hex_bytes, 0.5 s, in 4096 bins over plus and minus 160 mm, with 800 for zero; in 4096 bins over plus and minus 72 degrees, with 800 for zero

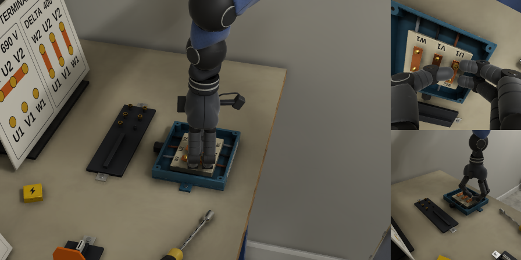R 22 881 1066, -4 100 0, 5 0 -100, 7, tips 0 -15 158, 15 14 161, -15 14 160. Base. Camera 1718, 1 60 80, 100 -2 0

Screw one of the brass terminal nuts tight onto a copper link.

82C84B7F77BA803242F42800800800800800800800800800800800800
